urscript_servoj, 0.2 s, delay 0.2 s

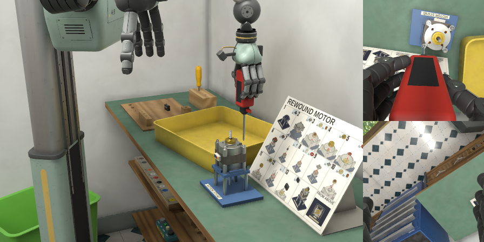R joints 8 133 -14 105 -73 40 13, 363 -560 1349, 0 0 -100, 0 100 0, 126, tips 0 -75 145, 23 74 147, 0 74 147, -23 74 147. L joints 105 4 -111 87 -70 16 120, 519 -31 1139, -1 -1 -100, -59 81 0, 35, tips 0 26 144, 23 -24 146, 0 -27 146, -23 -24 146. Torso joints 936. Base. Camera 628 -1426 1528, -20 92 -32, 98 20 -3
servoj([0.1389, 2.3274, -0.2495, 1.8390, -1.2746, 0.6998, 0.2244]) # right
rq_move(0) # right
set_thumb([0.000, -0.075, 0.145]) # right
set_index([0.023, 0.074, 0.147]) # right
set_middle([0.000, 0.074, 0.147]) # right
set_ring([-0.023, 0.074, 0.147]) # right
servoj([1.8338, 0.0638, -1.9420, 1.5251, -1.2177, 0.2838, 2.0932]) # left
rq_move(184) # left
set_thumb([0.000, 0.026, 0.144]) # left
set_index([0.023, -0.024, 0.146]) # left
set_middle([0.000, -0.027, 0.146]) # left
set_ring([-0.023, -0.024, 0.146]) # left
set_torso([0.936])
set_base([0.000, 0.000, 0.0000])

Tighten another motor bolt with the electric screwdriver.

servoj([0.1379, 2.3279, -0.2494, 1.8372, -1.2747, 0.7008, 0.2230]) # right
servoj([1.8563, 0.0432, -1.8988, 1.6364, -1.2272, 0.2714, 2.1726]) # left
rq_move(213) # left
set_thumb([0.000, -0.012, 0.125]) # left
set_index([0.023, -0.001, 0.137]) # left
set_middle([0.000, -0.002, 0.138]) # left
set_ring([-0.023, -0.002, 0.139]) # left
set_base([0.000, 0.000, 0.0001])
